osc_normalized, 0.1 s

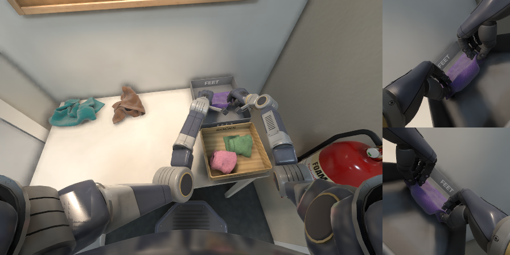R 665 -217 860, 29 15 -94, 85 41 33, 3, tips 19 37 124, 22 56 126, 4 53 126, -12 47 122, -28 49 109. L 653 -93 864, 32 -9 -95, -91 24 -33, 2, tips 14 -37 124, 22 -53 126, 4 -53 126, -13 -47 122, -28 -49 110. Base. Head 0 58. Camera 103 -2 1507, 53 0 -85, 0 -100 0

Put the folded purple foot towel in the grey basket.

[-0.021, -0.002, -0.021, -0.004, 0.014, 0.001, 1.00, 0.000, 0.000, 0.000, 0.000, 0.000, 0.000, 0.000, 0.000, 0.000, 0.000, 0.000, 0.000, 0.000, 0.000, 0.000, -0.023, -0.002, -0.022, 0.007, 0.015, 0.006, 1.00, 0.000, 0.000, 0.000, 0.000, 0.000, 0.000, 0.000, 0.000, 0.000, 0.000, 0.000, 0.000, 0.000, 0.000, 0.000, 0.000, 0.000, 0.000, 0.000, 0.000]
